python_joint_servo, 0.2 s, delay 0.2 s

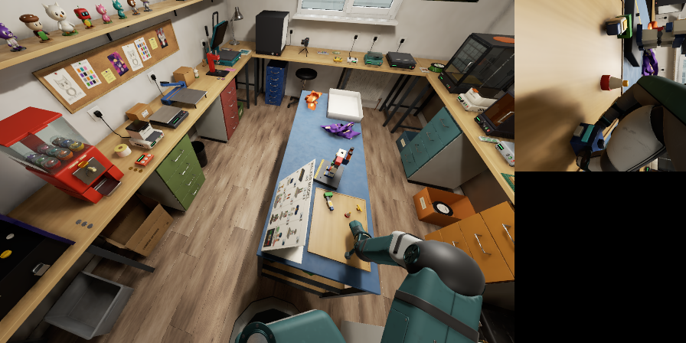R joints -44 66 99 -36 -54, 520 415 831, 63 -7 -77, 10 99 -1, 15, tips 15 24 125, 15 65 125, 6 44 73. Torso joints 743. Base. Head 77 52. Camera -43 247 1688, 14 60 -79, 98 -22 0
arm.servo_j([-0.764, 1.144, 1.725, -0.630, -0.947])
arm.gripper.move(0.015)
arm.move_thumb(0.015, 0.024, 0.125)
arm.move_index(0.015, 0.065, 0.125)
arm.move_middle(0.006, 0.044, 0.073)
torso.move(0.743)
base.move(0.000, 0.000, 0.000)
head.move(1.349, 0.905)

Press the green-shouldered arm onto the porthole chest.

arm.servo_j([-0.745, 1.114, 1.647, -0.375, -0.654])
arm.gripper.move(0.014)
arm.move_thumb(0.016, 0.025, 0.124)
head.move(1.349, 0.906)
